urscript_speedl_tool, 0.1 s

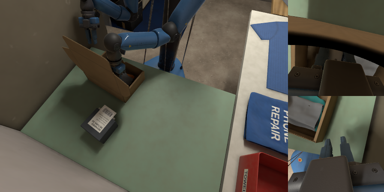R -308 569 658, -4 87 -50, -100 0 8, 22. L -166 626 421, -13 97 -20, -84 0 54, 31. Base. Camera 702, -2 88 47, 100 2 0

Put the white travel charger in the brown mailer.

speedl(in_tool([0.000, 0.000, 0.000, 0.00, 0.00, 0.00]), a=5) # right
rq_move(196) # right
speedl(in_tool([-0.006, 0.003, 0.013, 0.00, 0.00, 0.00]), a=5) # left
rq_move(255) # left
set_base([0.000, 0.000, 0.00])
